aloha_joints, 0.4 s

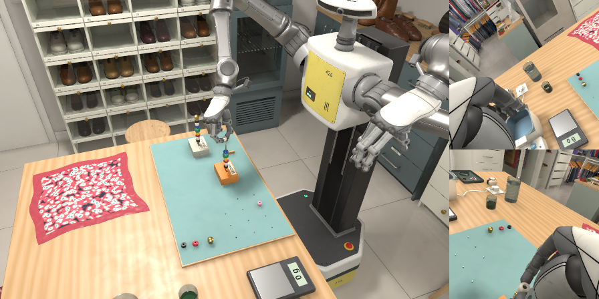R joints 127 42 -130 121 30 -16 138, 556 72 172, -14 32 -94, 91 41 0, 3, tips 17 37 122, 18 64 124, 7 48 72, -11 45 64. L joints -24 97 74 112 103 -99 26, 398 546 416, 0 0 -100, -100 0 0, 104, tips 9 10 133, 25 -112 135, 6 -113 135, -11 -113 131. Torso joints 687. Base. Camera 933 949 888, -31 -72 -62, -92 40 -1
[-0.421, 1.696, 1.292, 1.958, 1.804, -1.725, 0.451, 1.00, 0.009, 0.010, 0.133, 0.025, -0.112, 0.135, 0.006, -0.113, 0.135, -0.011, -0.113, 0.131, 2.225, 0.741, -2.272, 2.120, 0.519, -0.281, 2.406, 0.03, 0.017, 0.037, 0.122, 0.018, 0.064, 0.124, 0.007, 0.048, 0.072, -0.011, 0.045, 0.064, 0.687, 0.000, 0.000, 0.000]

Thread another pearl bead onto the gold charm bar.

[-0.421, 1.696, 1.292, 1.959, 1.805, -1.725, 0.452, 1.00, 0.009, 0.010, 0.133, 0.025, -0.112, 0.135, 0.006, -0.113, 0.135, -0.011, -0.113, 0.131, 2.207, 0.727, -2.255, 2.119, 0.515, -0.304, 2.413, 0.00, 0.017, 0.040, 0.121, 0.019, 0.061, 0.123, 0.007, 0.048, 0.072, -0.011, 0.045, 0.064, 0.687, 0.000, 0.000, 0.000]
